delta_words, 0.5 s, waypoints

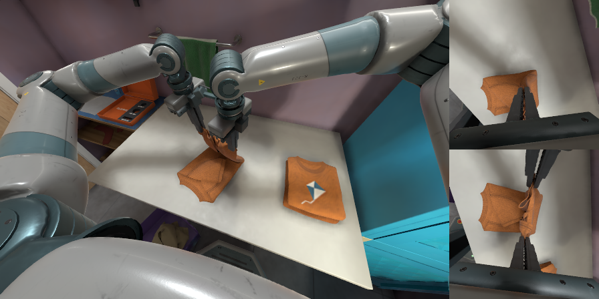R 28 387 337, 8 98 16, 61 -18 77, 3. L -91 386 430, 17 98 8, 61 -17 77, 6. Base. Head 18 50. Camera 566, 0 77 64, 100 0 0

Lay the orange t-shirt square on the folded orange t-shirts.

R left 68 down 94 near 85 tipnear 4 tipleft 3 close 3 L left 69 down 94 near 85 tipnear 4 tipleft 3 open 1 B500500500
